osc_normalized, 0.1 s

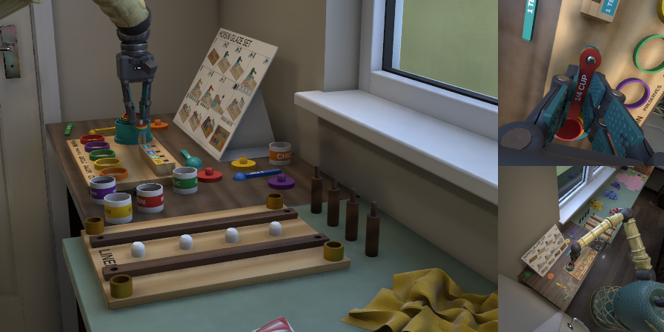R 683 -159 102, 0 0 -100, -99 16 0, 17. Base. Camera 89 -1734 497, 47 83 -30, 87 -50 0

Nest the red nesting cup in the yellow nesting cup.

[-0.003, 0.000, 0.000, -0.001, 0.000, 0.007, 0.82, 0.000, 0.000, 0.000]
